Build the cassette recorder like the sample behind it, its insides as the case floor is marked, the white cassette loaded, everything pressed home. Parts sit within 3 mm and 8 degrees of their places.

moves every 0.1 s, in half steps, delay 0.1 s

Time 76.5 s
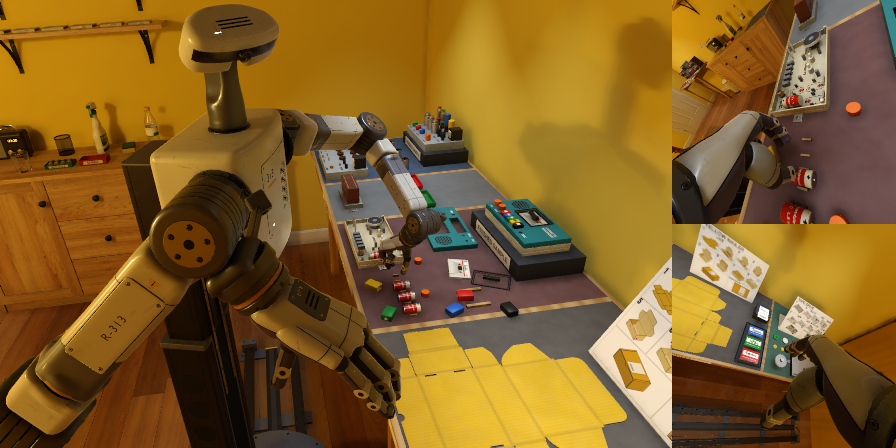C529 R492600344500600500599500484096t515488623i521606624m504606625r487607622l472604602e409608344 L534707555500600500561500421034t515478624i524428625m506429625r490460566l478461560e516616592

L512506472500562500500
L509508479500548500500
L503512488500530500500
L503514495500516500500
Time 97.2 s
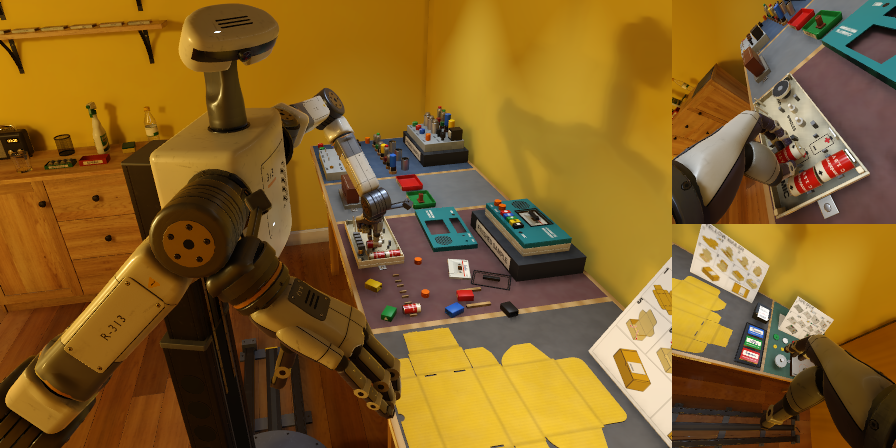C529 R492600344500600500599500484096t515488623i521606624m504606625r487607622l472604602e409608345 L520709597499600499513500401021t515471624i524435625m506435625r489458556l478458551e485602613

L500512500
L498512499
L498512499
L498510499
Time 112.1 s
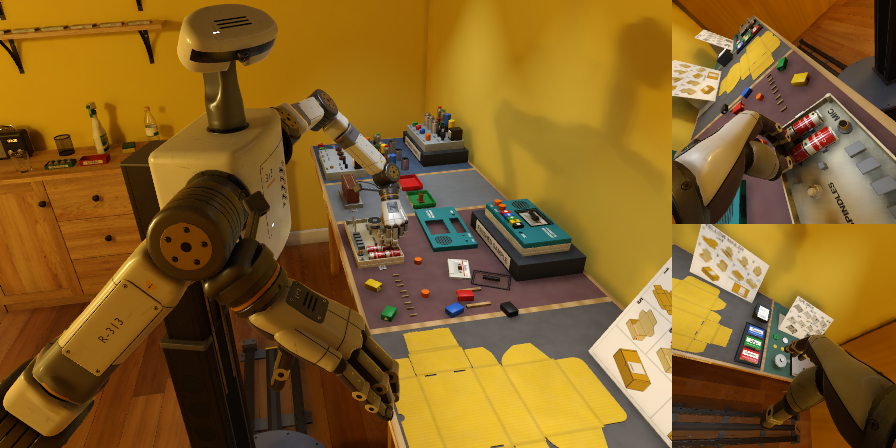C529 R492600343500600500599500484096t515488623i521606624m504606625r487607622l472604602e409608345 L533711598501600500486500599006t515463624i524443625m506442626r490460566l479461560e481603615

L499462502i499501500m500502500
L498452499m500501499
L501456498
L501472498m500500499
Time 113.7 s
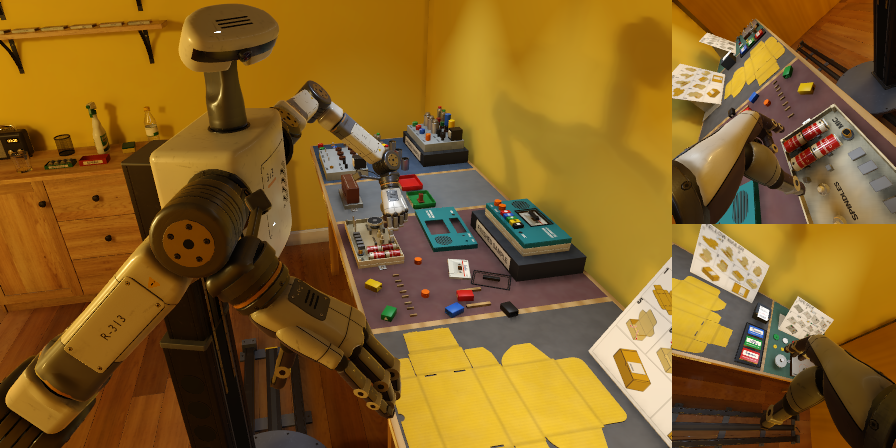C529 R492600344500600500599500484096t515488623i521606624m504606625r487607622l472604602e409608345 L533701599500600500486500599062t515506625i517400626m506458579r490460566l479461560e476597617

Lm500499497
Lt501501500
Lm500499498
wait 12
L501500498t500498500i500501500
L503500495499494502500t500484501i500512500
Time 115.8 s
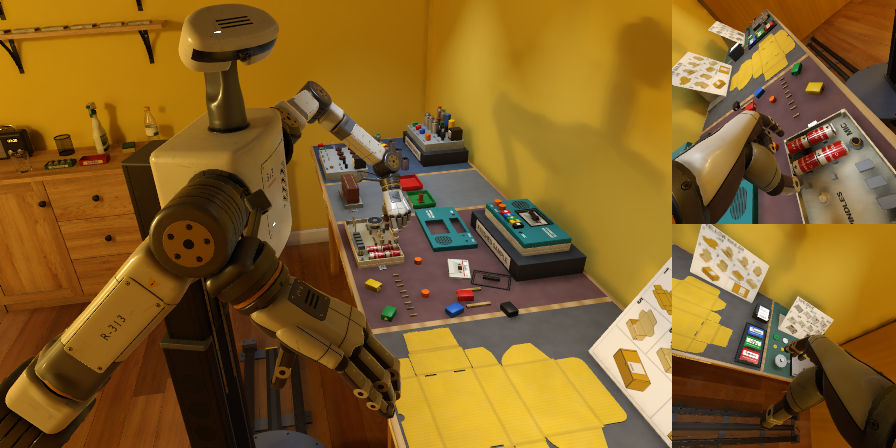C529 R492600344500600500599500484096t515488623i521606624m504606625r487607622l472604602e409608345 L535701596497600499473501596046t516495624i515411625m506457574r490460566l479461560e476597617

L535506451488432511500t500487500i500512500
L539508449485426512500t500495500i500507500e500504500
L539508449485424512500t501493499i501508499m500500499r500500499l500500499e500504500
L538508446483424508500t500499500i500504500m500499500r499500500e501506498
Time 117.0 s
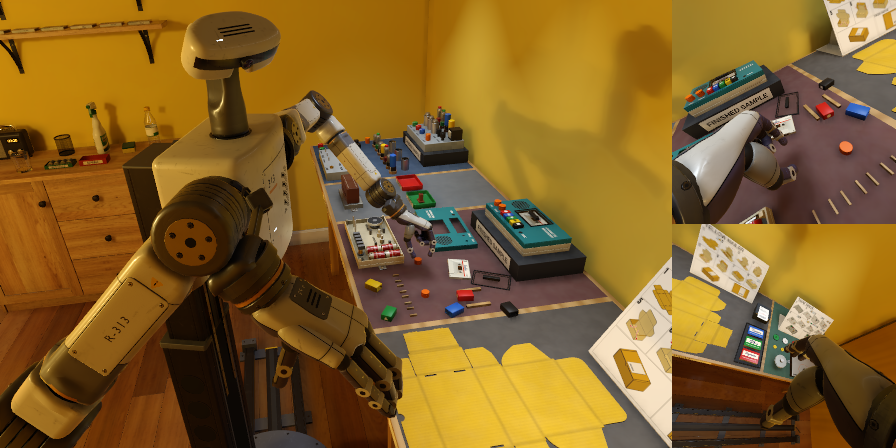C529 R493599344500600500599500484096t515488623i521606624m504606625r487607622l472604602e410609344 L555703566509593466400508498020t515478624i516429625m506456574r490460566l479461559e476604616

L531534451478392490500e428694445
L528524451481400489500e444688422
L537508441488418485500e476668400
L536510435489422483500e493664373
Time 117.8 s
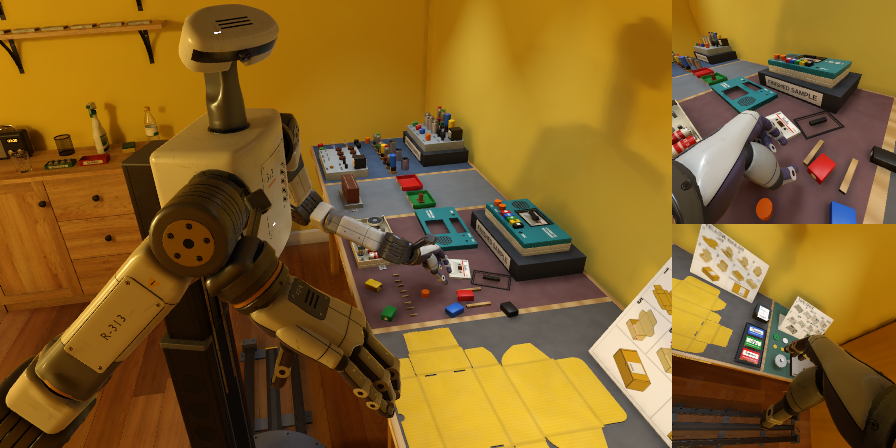C529 R492600344500600500599500484096t515488623i521606624m504606625r487607622l472604602e409608344 L569709546557581486461512409021t515478624i516429625m506456575r490460566l479461559e466664580

L532510442500442486500e557542357
L524510456501456488500e549520391
L516512472503472492500e535508430
L509512487501484496500
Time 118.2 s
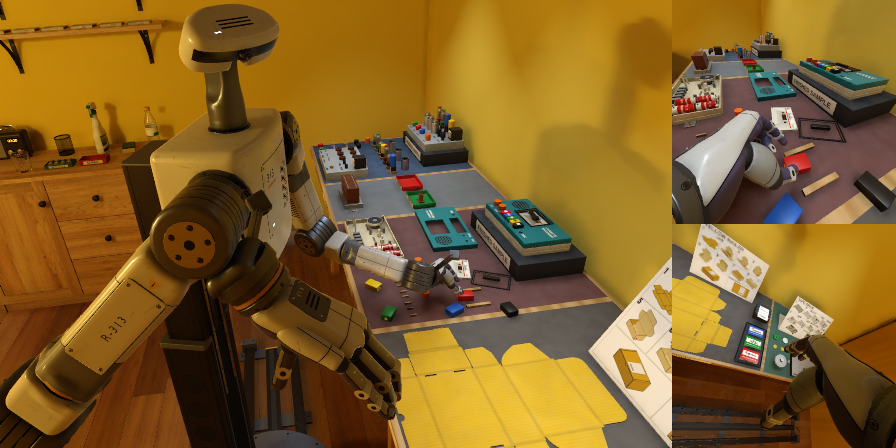C529 R492600343500600500599500484096t515488623i521606624m504606625r487607622l472604602e409608344 L576711535566574513506513401021t515478624i516429625m506456575r490460566l479461559e476674551

L503512495
L501510498
L501508498
L500506500
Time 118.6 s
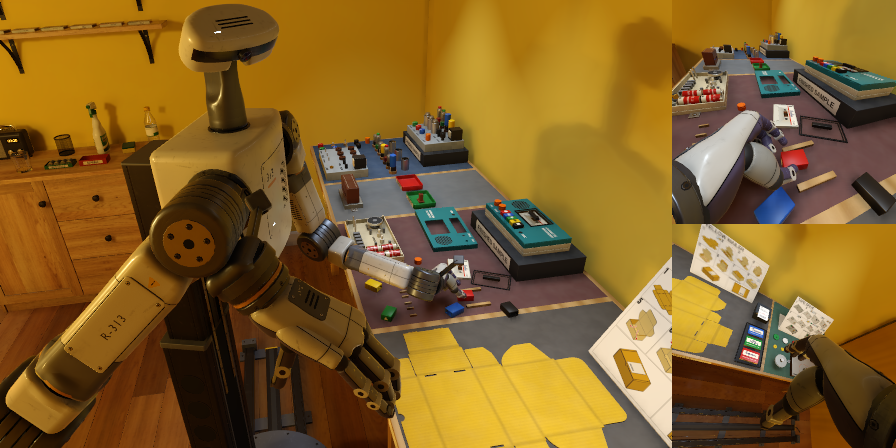C529 R492600344500600500599500484096t515488623i521606624m504606625r487607622l472604602e409608345 L576713534566573516510513401021t515478624i516429625m506456575r490460566l479461559e479674546

hold
hold
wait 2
L502502501
L502504501
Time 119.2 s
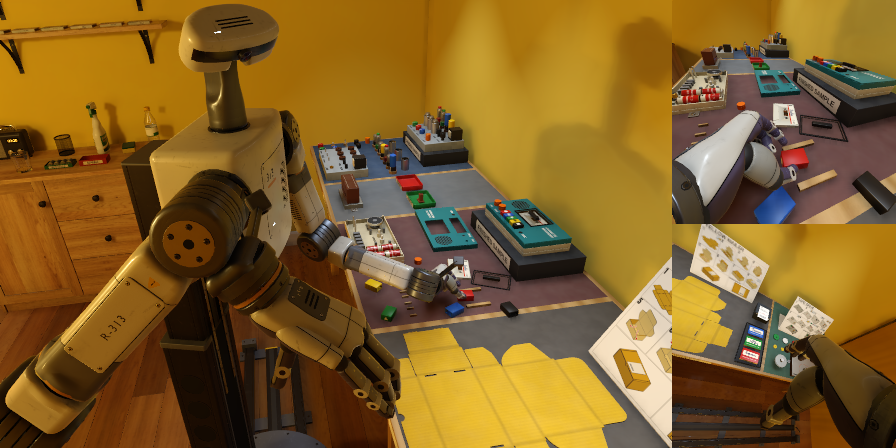C529 R492600344500600500599500484096t515488623i521606624m504606625r487607622l472604602e409608345 L576714534566573516510513401021t515478624i516429625m506456575r490460566l479461559e479674546

L502506501
L502512501
L502516501
L502518501
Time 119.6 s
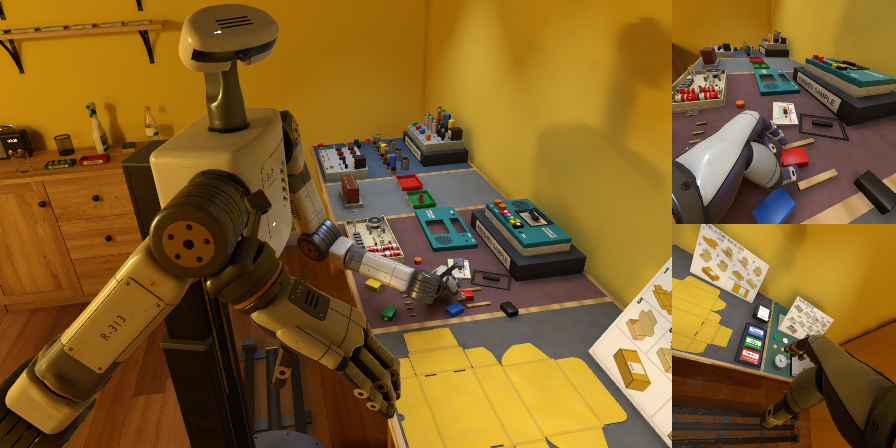C529 R492600344500600500599500484096t515488623i521606624m504606625r487607622l472604602e409608345 L577715535566573516510513401021t515478624i516429625m506456575r490460566l479461559e479674546

L500514500
L500510500
L500508500t500496500i500504500
hold
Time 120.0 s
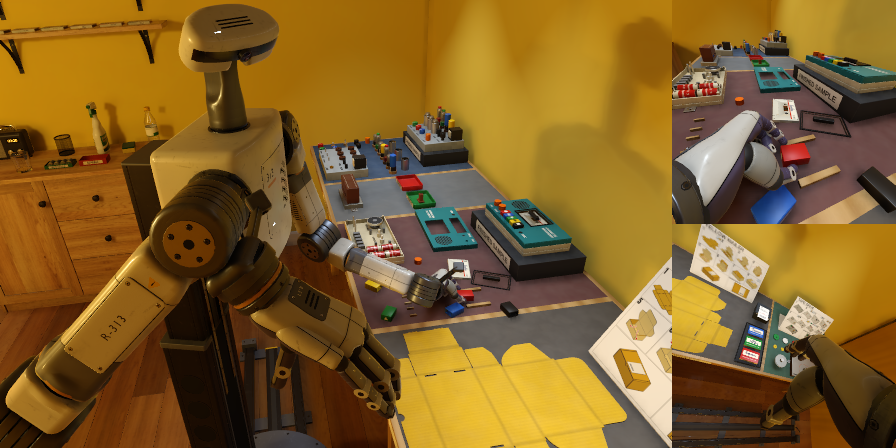C529 R492600344500600500599500484096t515488623i521606624m504606625r487607622l472604602e409608345 L577718535566573516510513401020t515478624i516429625m506456575r490460566l479461559e479674545

L500504500500500500500t500496500i500504500
Lt499496500i499505500
Li499506500
Lt500498500i500504499
Lt501492498i501511497m500500497r500499498l500500499
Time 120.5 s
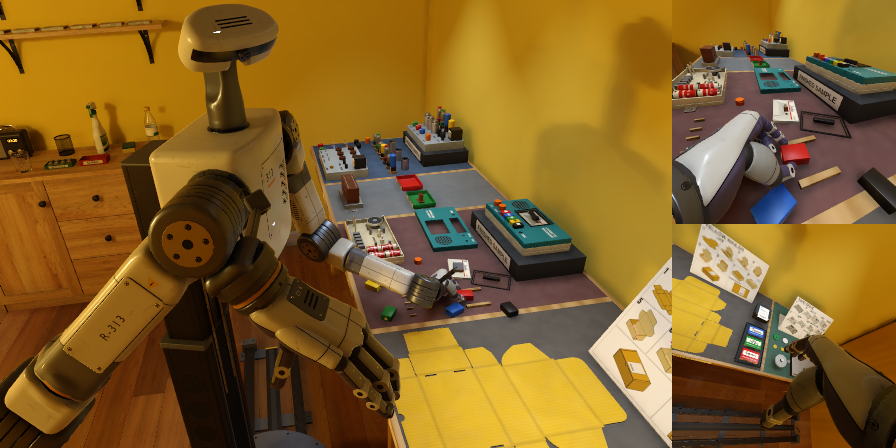C529 R492600344500600500599500484096t515488623i521606624m504606625r487607622l472604602e409608345 L577718535566573517510514401015t515474624i515431626m506456574r490460566l479461559e479674545

Lt502486496i502517495r500500497l500500497
L499504497t502484496i502517495m500500497
L499502497t502484496i502519495m500500497r500500497l501500497
L499498497i502518495m500500497r500500497
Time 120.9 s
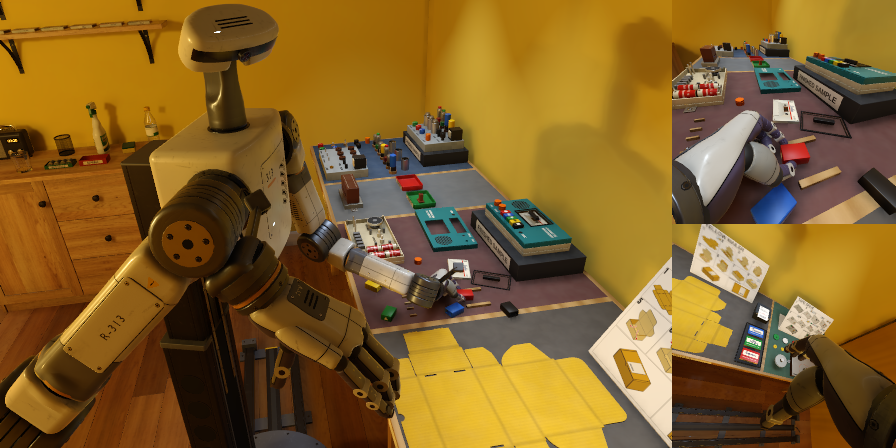C529 R492600344500600500599500484096t515488623i521606624m504606625r487607622l472604602e409608345 L577718535566573517510514401013t515472624i516432625m506456572r491460563l479461557e479674545

L501492498m500500497l501499498
L500486500t501486496i502515496m500500497r499500497l500500498
L497480505499502502500t500491498i501509498m500500497l500500498
L491476511501504506500t501493498i501508498m500500497r500499497l500500498
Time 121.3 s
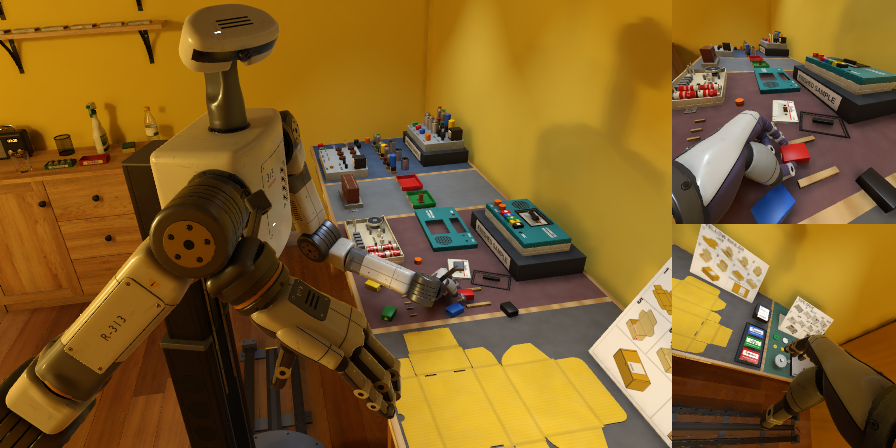C529 R492600344500600500599500484096t515488623i521606624m504606625r487607622l472604602e409608344 L577717535566573516510513401013t515473624i515433625m506456568r490460560l479460554e479675545

L481472528501510513500m500500497r500499498
L470472545503518521500i501508498m500499498l500499499e471490572
L453474570503530531500t500492498i501507498r499498499e459480605
L442474584507538540500e451466624
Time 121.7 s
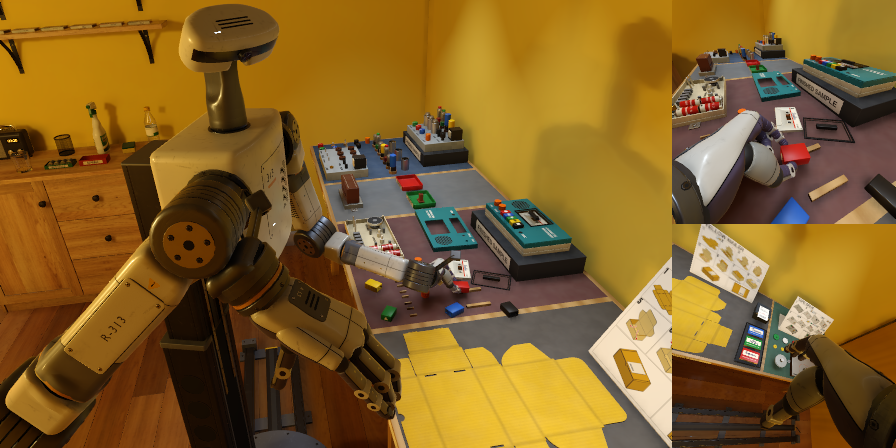C529 R492600343500600500599500484096t515488623i521606624m504606625r487607622l472604602e409608345 L574712538562577514504514401014t515474624i515433625m506456564r490459557l479460552e475674553

L432474594511542545500t500491498i501508498l500499500e450450633
L431472596515544546500t501489498i501510498l500499499e457432633
L430474598519544547500t501491498i501508498m500500499r500499499e461418630
L431476596522544546500t501492498e467402622
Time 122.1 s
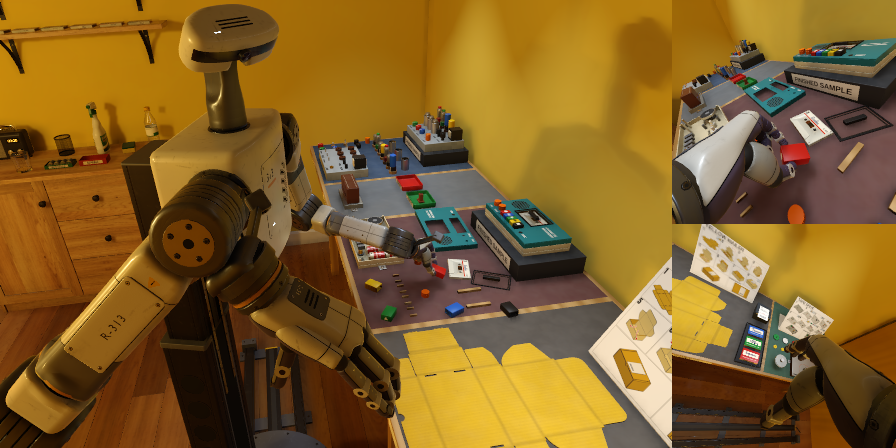C529 R492600344500600500599500484096t515488623i521606624m504606625r487607622l472604602e409608345 L560707557538592505470517406015t515474624i515433625m506455564r490458557l478459552e466664579

L431478593526544544500t501490498i501509498e473390612
L431476593528544541500t501492498i501507498e478374605
L428478594532544538500e486362597
L429478592534542535500t500492498e501350582
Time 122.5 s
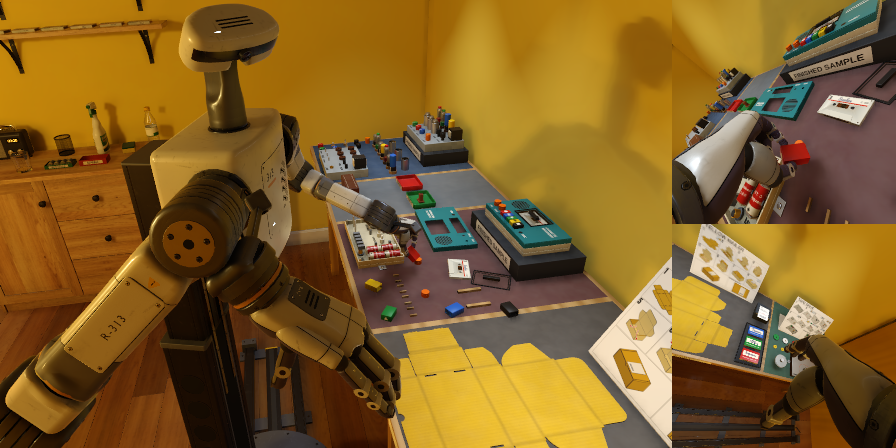C529 R492600344500600500599500484096t515488623i521606624m504606625r487607622l472604602e409608345 L544703577511598514438518424015t515474624i515433625m506455563r490457556l478458551e460643602

L438482579532536528500m500500501
L448484564528532523500
L454486558527528521500i501508499e558368529
L459488550525524517500l500500501e605362508
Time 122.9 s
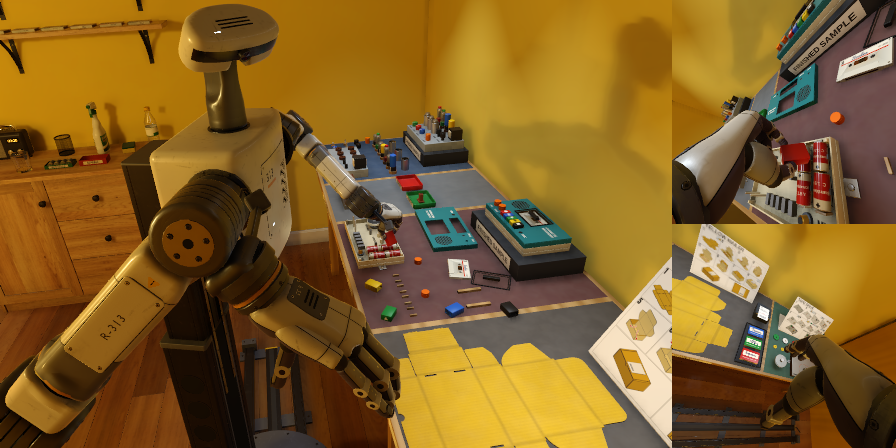C529 R492600344500600500599500484096t515488623i521606624m504606625r487607622l472604602e409608345 L531699594498594534417517447015t515473624i515433625m506455563r490457556l478458551e462614616

L463492545523522513500t501491498e626376491
L466490544522520510500t501490498i501510498e601408478
L464490543521520512500m500500499l501500500e558442481
L456488552526524512500t501492498i501508498e524464489
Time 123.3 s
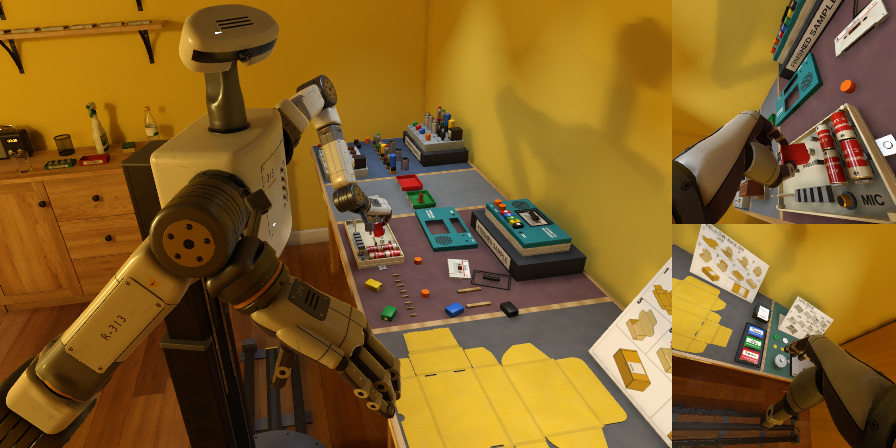C529 R492600344500600500599500484096t515488623i521606624m504606625r487607622l472604602e409608344 L523696604496587550408516465014t515473624i515433626m506455564r490457556l478458552e483590615

L441488567533532512500e512474493
L437494573538534511500e500492500
L445506564533530508500m500500501e481516507
L461522544524520507500e464532514
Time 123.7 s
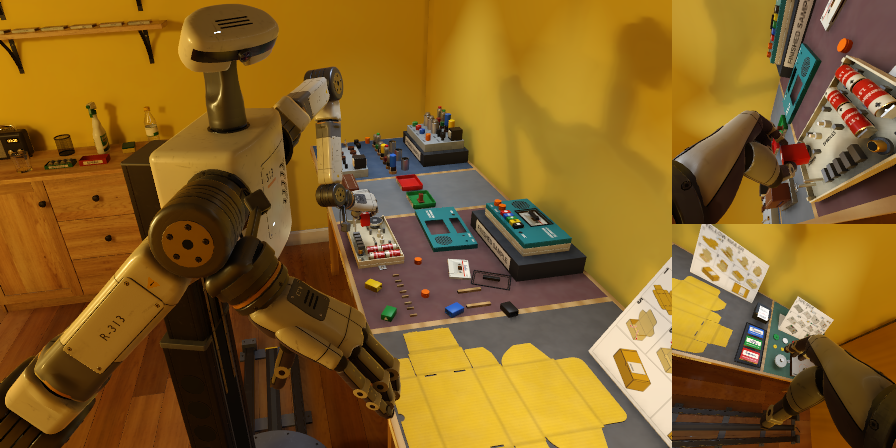C529 R492600344500600500599500484096t515488623i521606624m504606625r487607622l472604602e409608345 L513694617502574567402514488015t515474624i515433625m506455563r490457556l478458551e486584613

L479534524515512503500
L488540511
L495540504
L500530500
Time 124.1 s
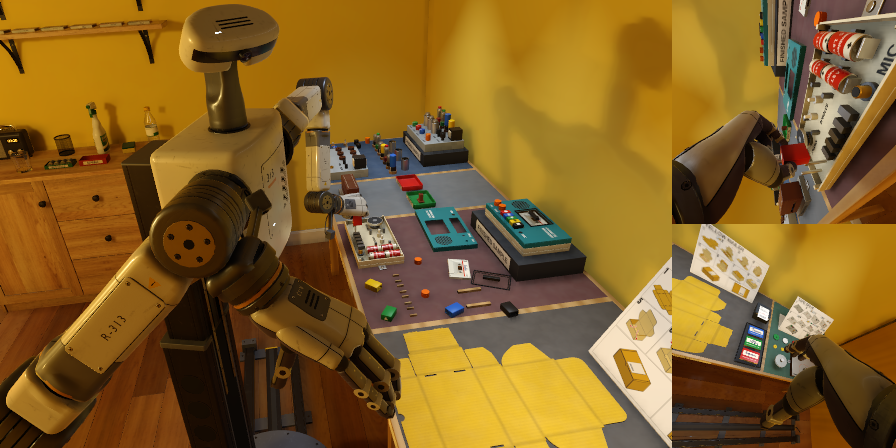C529 R492600344500600500599500484096t515488623i521606624m504606625r487607622l472604602e409608344 L507699623507566575401512499015t515474624i515433625m506455564r490457556l478458551e478592616

L500522500
L501512498
hold
hold
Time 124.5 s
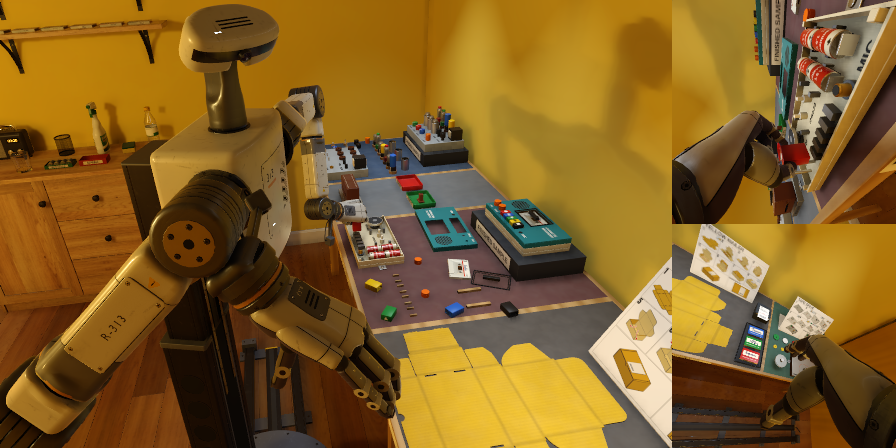C529 R492600344500600500599500484096t515488623i521606624m504606625r487607622l472604602e409608344 L507704623507566575401512499015t515474624i515433625m506455564r490457556l478458551e473598617

hold
L499500502499500502500
hold
L501500503498502503500
L501502503497502508500
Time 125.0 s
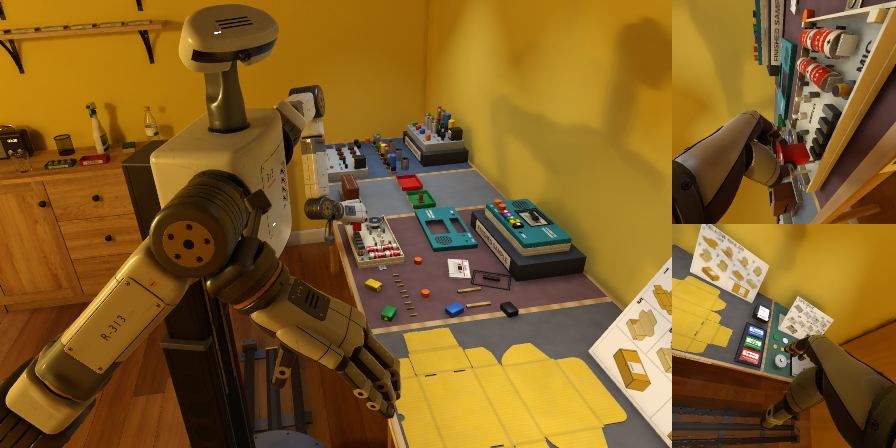C529 R492600344500600500599500484096t515488623i521606624m504606625r487607622l472604602e409608344 L507704623507566575401511499015t515474624i515433625m506455564r490457556l478458551e473597617

L501504503497502508500
L499506502
L499508502499500502500
L500510500
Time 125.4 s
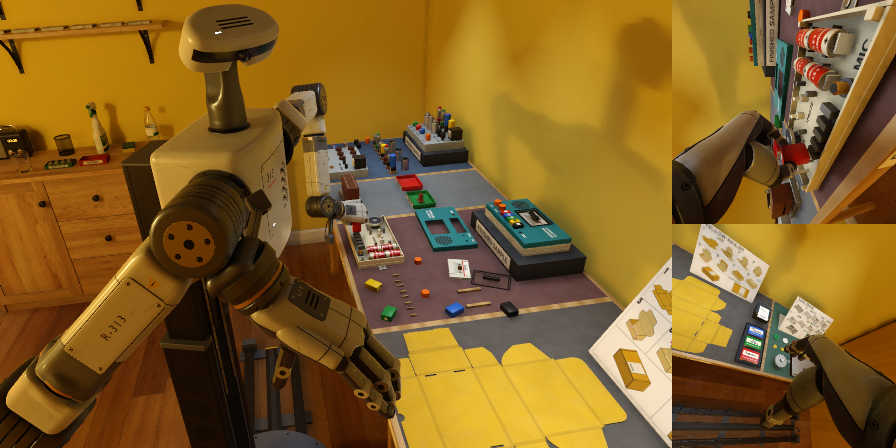C529 R492600344500600500599500484096t515488623i521606624m504606625r487607622l472604602e409608344 L507705624505567574400507500015t515474624i515433625m506455564r490457556l478458551e475596617

L500512500
L500512500
L500512500
L500512500
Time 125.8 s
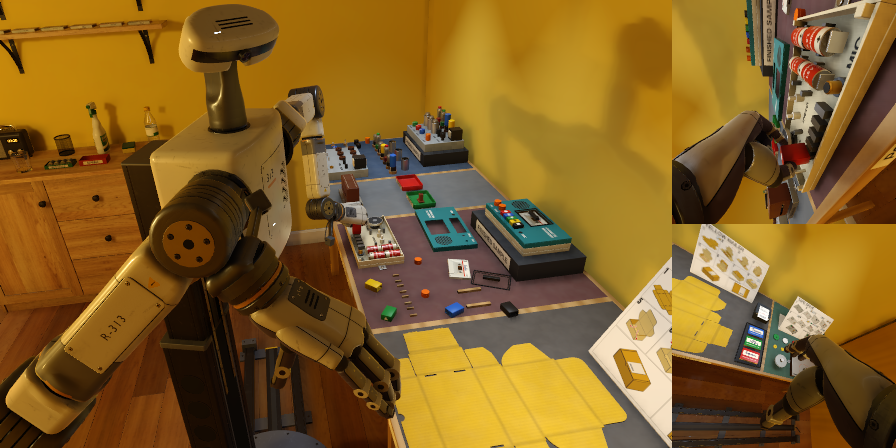C529 R492600344500600500599500484096t515488623i521606624m504606625r487607622l472604602e409608344 L507707624505567574400507500015t515474624i515433625m506455564r490457556l478458551e472598617

L500512500
L500512500
L500512500
L502510501
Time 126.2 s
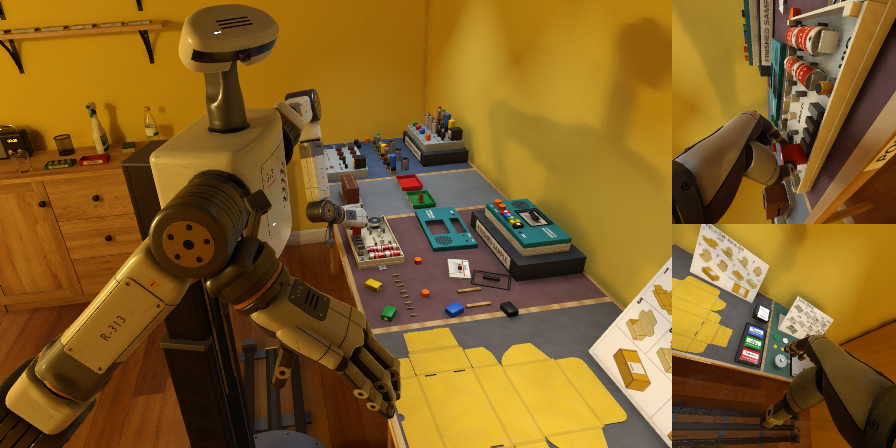C529 R492600344500600500599500484096t515488623i521606624m504606625r487607622l472604602e409608344 L507710624505568574400507500015t515474624i515433625m506455564r490457556l478458551e470601617

L500510500t501491498
L501510503t502489498i502510498
L501510503t503487497i502511497m500500499
Lt504486497i502513497
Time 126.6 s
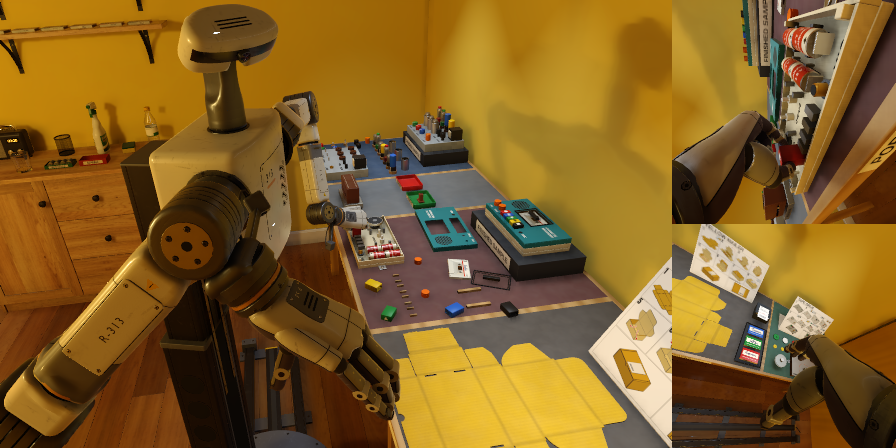C529 R492600343500600500599500484096t515488623i521606624m504606625r487607622l472604602e409608344 L507711624505567574400507500014t513473624i515433625m506455564r490457556l478458551e468602617

L501502503t504483496i502515496
Lt505483496
hold
hold
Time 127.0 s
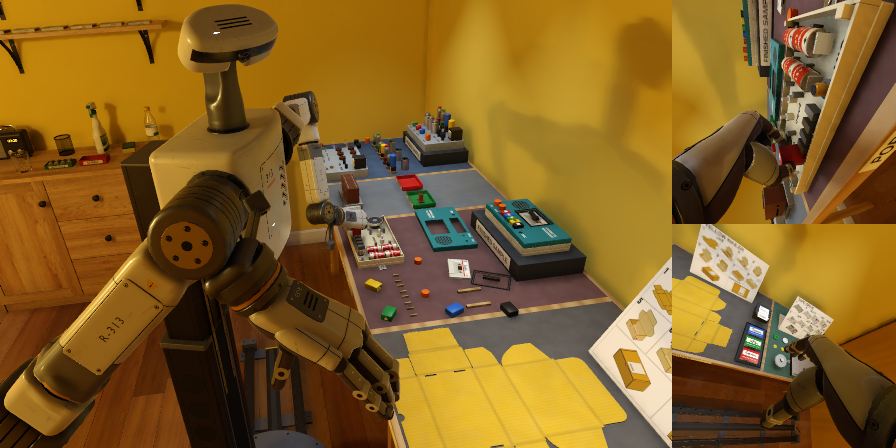C529 R492600343500600500599500484096t515488623i521606624m504606625r487607622l472604602e409608345 L507711623505567574400507500014t513473624i515433625m506455563r490457556l478458551e468602617

hold
hold
L502504504i502516495
hold
L502506504499500502500
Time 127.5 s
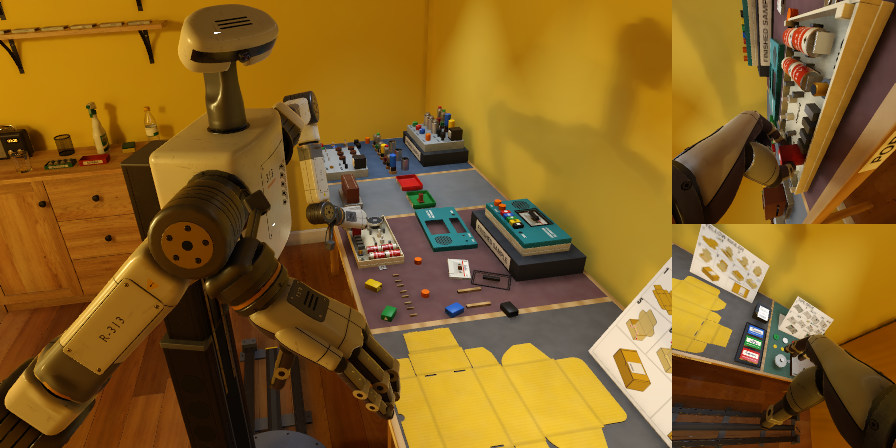C529 R492600343500600500599500484096t515488623i521606624m504606625r487607622l472604602e409608344 L507711624505567574400507500014t513473624i515434625m506455563r490457556l478458551e468602617

L499508504
L499508504
L499510504
hold
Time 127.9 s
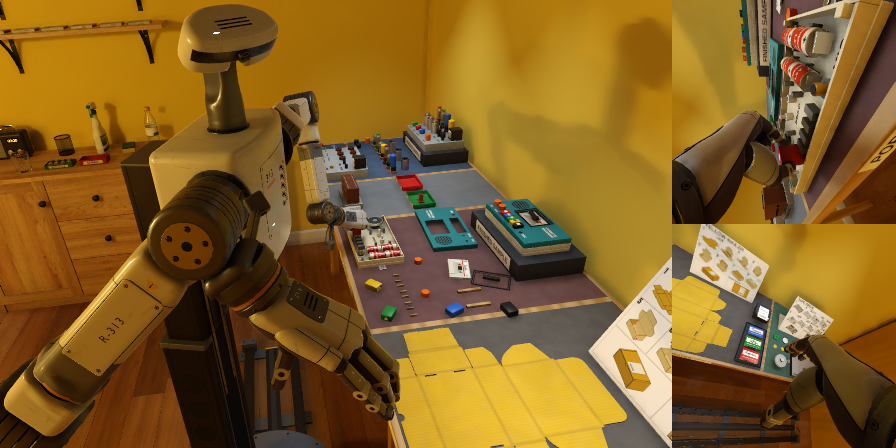C529 R492600343500600500599500484096t515488623i521606624m504606625r487607622l472604602e409608344 L507711624504567574400506500014t513473624i515434625m506455563r490457556l478458551e468602617

hold
hold
L502508504497500501500t505482495i502515496
hold
hold
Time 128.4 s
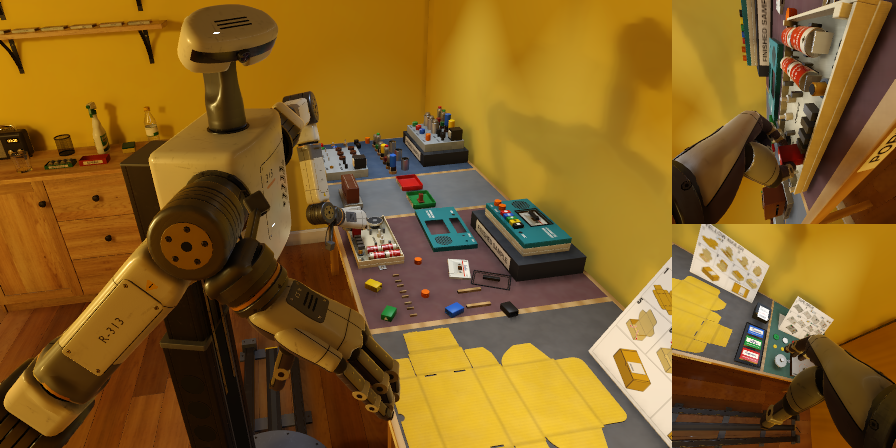C529 R492600343500600500599500484096t515488623i521606624m504606625r487607622l472604602e409608344 L507711624504567574400506500014t513473624i515434625m506455563r490457556l478458551e468602617

L501504506t503491498i501508498
L501502506t500501500i500501500
Lt500502500i500498500
L501502503t500503500i500496500
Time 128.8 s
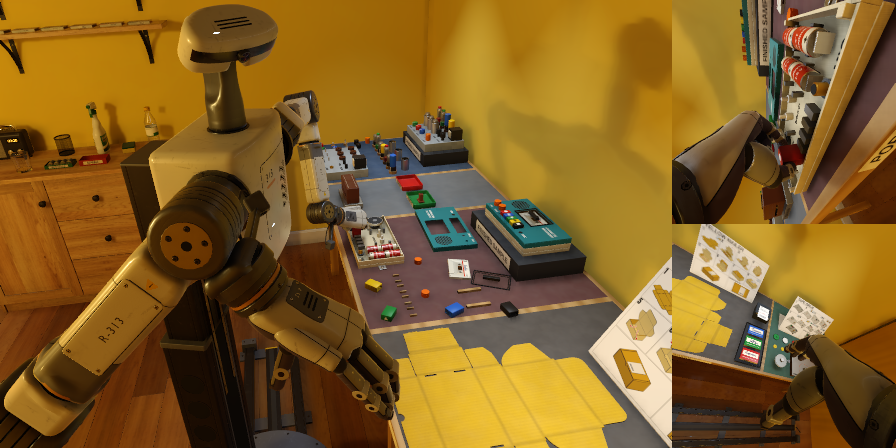C529 R492600343500600500599500484096t515488623i521606624m504606625r487607622l472604602e409608344 L507711624504568573400506500015t514475624i515434625m506455563r490457556l478458551e469602617

L501496503t500502500
L500488500
L500474500
L501464498i500499500m500500502r500501501l500501501
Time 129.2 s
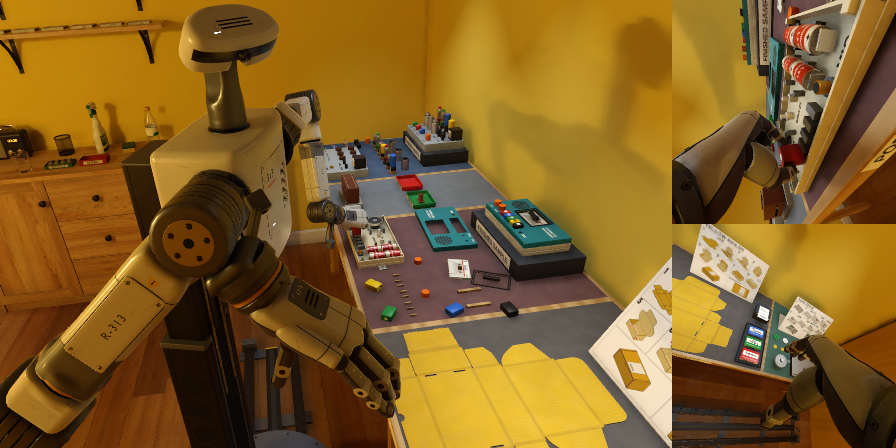C529 R492600344500600500599500484096t515488623i521606624m504606625r487607622l472604602e409608344 L507710624504568573400506500020t514478624i515430625m506455563r490457556l478458551e470600617

L503454495498502499500t501501500m500501506r500500503l500500503
L508452488496504499500t501500500m500502507r500502506l500502505
L519460472488510499500m500501507r500501503l500501503
L532474452478516500500m500500502r500503504l501502504
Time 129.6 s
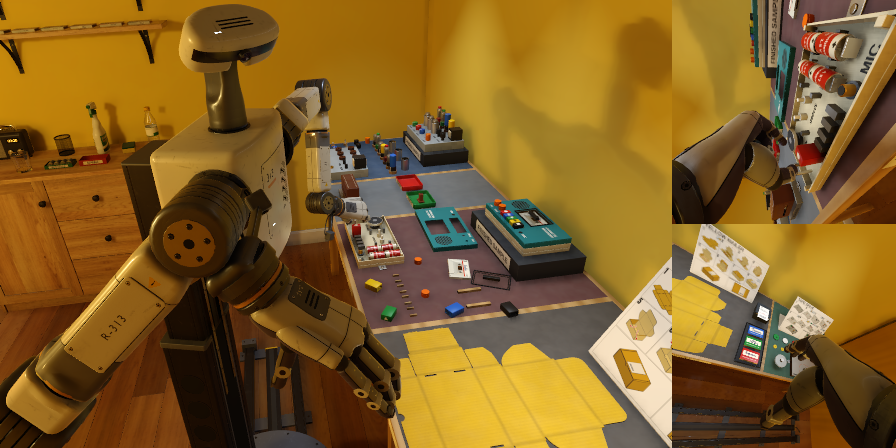C529 R492600344500600500599500484096t515488623i521606624m504606625r487607622l472604602e409608344 L508702623506569572400507501020t514478624i515429625m506456568r490458559l478459554e480591616

L545490429467524499500m500500502r500502504
L558502413460530499500m500500502l501501503
L563512405455532503500r500500502e518480491
L567514403453534505500m500500502r500499501e514488493
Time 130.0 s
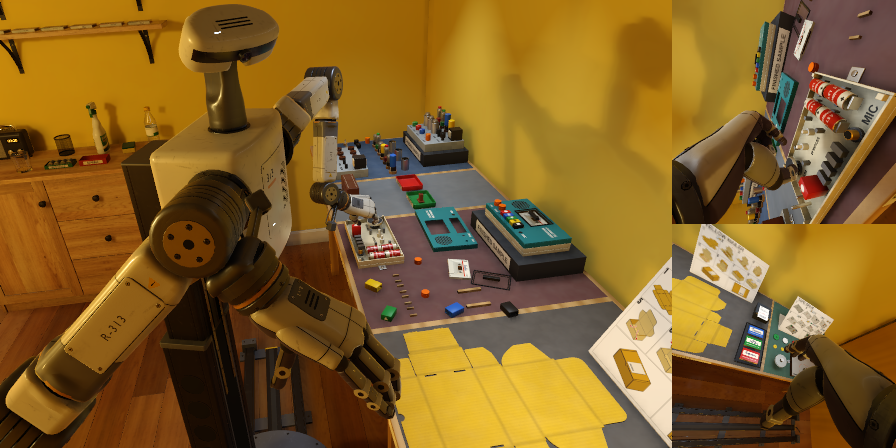C529 R492600344500600500599500484096t515488623i521606624m504606625r487607622l472604602e409608344 L517699609516582555402509515020t514478624i515429625m506457572r490461564l479461558e487583613

L569514400454534508500m500499502r500499501
L571516401453534509500
L572516399452534514500
L569516404454534515500
